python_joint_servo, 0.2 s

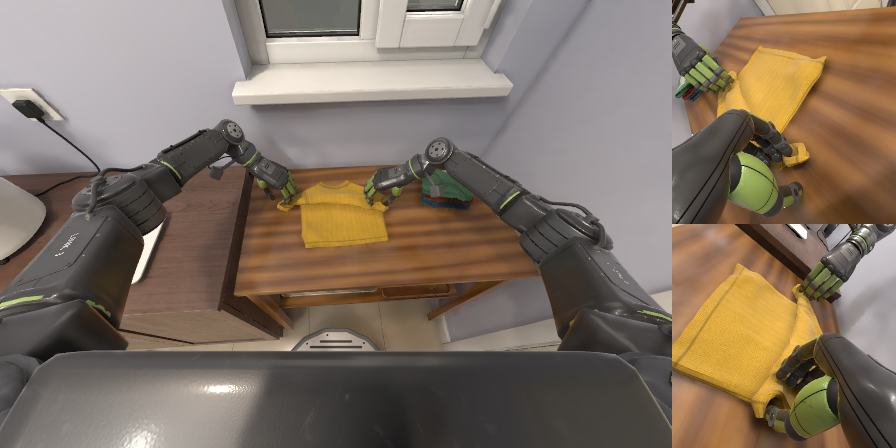R joints 57 34 -65 66 104 -64 -71, 536 -134 31, 1 12 -99, 6 99 12, 31, tips 15 24 125, 21 70 125, 4 70 125, -12 70 122, -28 70 110. L joints 69 27 -79 45 114 -79 -98, 549 180 30, 1 -1 -100, 30 95 0, 31, tips 15 -24 125, 21 -70 126, 4 -70 125, -13 -69 122, -28 -71 109. Torso joints 422. Base. Head 0 57. Camera 94 0 597, 54 0 -84, 0 -100 0
right.servo_j([0.988, 0.586, -1.129, 1.147, 1.817, -1.114, -1.246])
right.gripper.move(0.031)
right.move_thumb(0.015, 0.024, 0.125)
right.move_index(0.021, 0.070, 0.125)
right.move_middle(0.004, 0.070, 0.125)
right.move_ring(-0.012, 0.070, 0.122)
right.move_little(-0.028, 0.070, 0.110)
left.servo_j([1.197, 0.470, -1.385, 0.785, 1.989, -1.378, -1.711])
left.gripper.move(0.031)
left.move_thumb(0.015, -0.024, 0.125)
left.move_index(0.021, -0.070, 0.126)
left.move_middle(0.004, -0.070, 0.125)
left.move_ring(-0.013, -0.069, 0.122)
left.move_little(-0.028, -0.071, 0.109)
torso.move(0.422)
base.move(0.000, 0.000, 0.000)
head.move(0.001, 1.002)

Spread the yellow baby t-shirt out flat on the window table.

right.gripper.move(0.032)
right.move_thumb(0.015, 0.023, 0.125)
right.move_middle(0.004, 0.069, 0.125)
right.move_ring(-0.012, 0.071, 0.122)
right.move_little(-0.028, 0.073, 0.109)
left.gripper.move(0.032)
left.move_index(0.021, -0.071, 0.125)
left.move_ring(-0.013, -0.071, 0.122)
left.move_little(-0.027, -0.073, 0.109)
